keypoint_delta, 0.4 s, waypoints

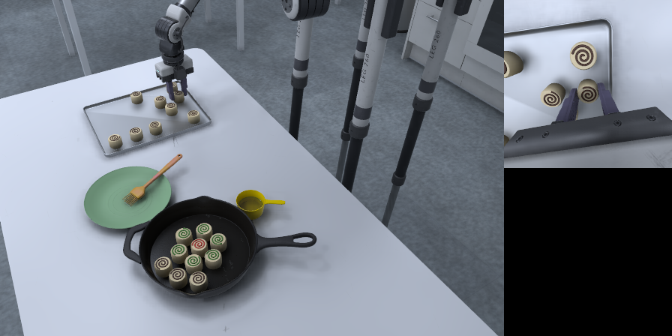R -245 810 1231, 0 100 0, 81 0 58, 36. Base. Camera 1590, 0 68 73, 100 0 0

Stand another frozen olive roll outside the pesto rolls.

R500467496505500501497500496
